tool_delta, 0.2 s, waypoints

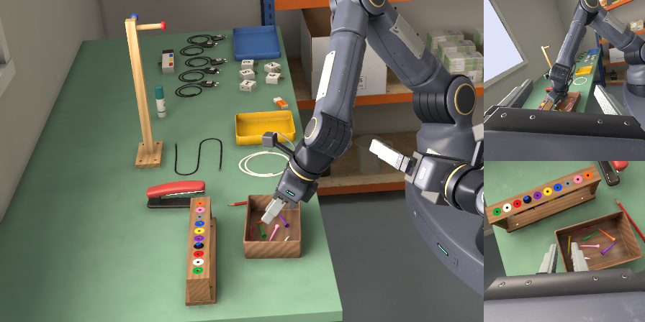R 2 831 1208, -52 84 14, 27 1 96, 24. L 227 593 1015, -44 7 89, 83 41 38, 110. Camera 1789, -3 50 86, 100 7 0

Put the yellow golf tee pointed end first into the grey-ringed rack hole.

R480511500494485510500 L500500500500500500500
